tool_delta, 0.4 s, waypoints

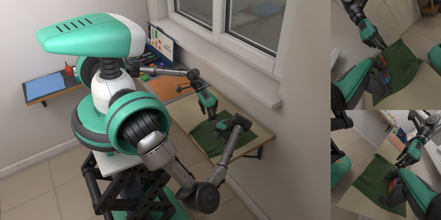R 170 896 815, 7 100 4, -42 -1 91, 39, tips 15 20 124, 24 74 125, 6 74 125, -10 40 66, -22 39 59. L 120 894 985, 9 100 4, -51 1 86, 39, tips 15 -20 125, 24 -74 125, 6 -75 125, -10 -40 66, -21 -39 59. Base. Camera 956, -7 65 76, 99 10 0

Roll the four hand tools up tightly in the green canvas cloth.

R406507506500499501501t500499500i500500500m500500500r500500500l500500500 L406497523500498499501t500500500i500500500m500500500r500500500l501500499 B500500500
